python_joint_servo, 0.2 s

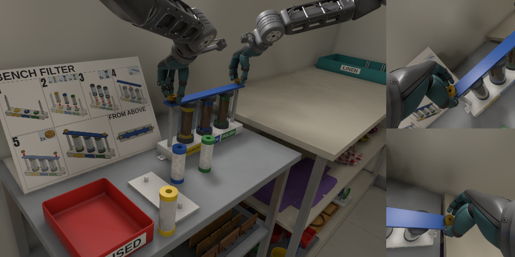R joints -27 37 -39 116 -31 -65 88, 262 -217 202, 1 0 -100, 91 -41 1, 38, tips 15 20 124, 23 73 125, 6 74 125, -10 40 66. L joints -1 40 -70 113 -25 -60 75, 259 92 201, 0 0 -100, -98 19 0, 38, tips 15 -20 124, 24 -74 125, 7 -74 125, -10 -40 66. Torso joints 713. Base. Camera -325 630 487, 61 -66 -44, -70 -71 9
right.servo_j([-0.464, 0.650, -0.677, 2.021, -0.542, -1.134, 1.531])
right.gripper.move(0.038)
right.move_thumb(0.015, 0.020, 0.124)
right.move_index(0.023, 0.073, 0.125)
right.move_middle(0.006, 0.074, 0.125)
right.move_ring(-0.010, 0.040, 0.066)
left.servo_j([-0.017, 0.705, -1.221, 1.969, -0.433, -1.045, 1.315])
left.gripper.move(0.038)
left.move_thumb(0.015, -0.020, 0.124)
left.move_index(0.024, -0.074, 0.125)
left.move_middle(0.007, -0.074, 0.125)
left.move_ring(-0.010, -0.040, 0.066)
torso.move(0.713)
base.move(0.000, 0.000, 0.000)

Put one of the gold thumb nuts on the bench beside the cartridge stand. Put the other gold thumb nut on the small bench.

right.servo_j([-0.465, 0.389, -0.591, 1.953, -0.627, -1.422, 1.737])
right.move_thumb(0.015, 0.021, 0.124)
left.servo_j([0.185, 0.843, -1.369, 1.970, -0.195, -0.703, 0.946])
left.move_thumb(0.015, -0.021, 0.124)
left.move_index(0.024, -0.073, 0.125)
